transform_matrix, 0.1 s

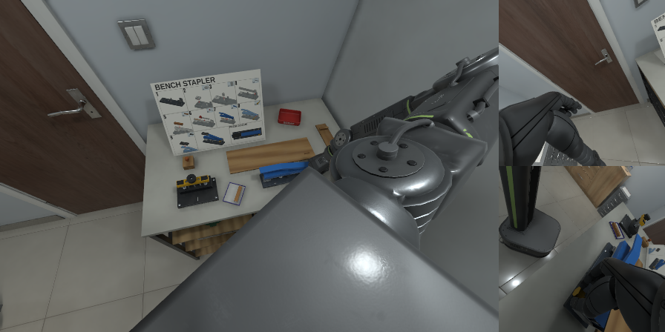R 192 -501 51, -6 -32 -95, 44 84 -31, 5, tips 13 28 104, 13 53 105, 5 38 53, -8 36 47, -18 35 43. L 462 338 447, 0 0 -100, -100 0 0, 81, tips 13 10 103, 18 -89 104, 3 -90 105, -11 -90 102, -24 -88 86. Base. Camera 102 -47 721, 38 -36 -85, -68 -73 0
right matrix: -0.896 0.440 -0.056 0.192 0.433 0.842 -0.321 -0.501 -0.094 -0.312 -0.945 0.051; gripper: 0.005; thumb: 0.013 0.028 0.104; index: 0.013 0.053 0.105; middle: 0.005 0.038 0.053; ring: -0.008 0.036 0.047; little: -0.018 0.035 0.043
left matrix: 0.000 -1.000 -0.002 0.462 -1.000 0.000 0.001 0.338 -0.001 0.002 -1.000 0.447; gripper: 0.081; thumb: 0.013 0.010 0.103; index: 0.018 -0.089 0.104; middle: 0.003 -0.090 0.105; ring: -0.011 -0.090 0.102; little: -0.024 -0.088 0.086
base: 0.000 0.000 0.000

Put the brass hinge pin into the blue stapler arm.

right matrix: -0.896 0.440 -0.055 0.192 0.433 0.842 -0.322 -0.501 -0.096 -0.312 -0.945 0.051; gripper: 0.000; thumb: 0.013 0.033 0.102; index: 0.015 0.046 0.103; middle: 0.005 0.037 0.053
left matrix: 0.000 -1.000 -0.002 0.462 -1.000 0.000 0.000 0.339 0.000 0.002 -1.000 0.447
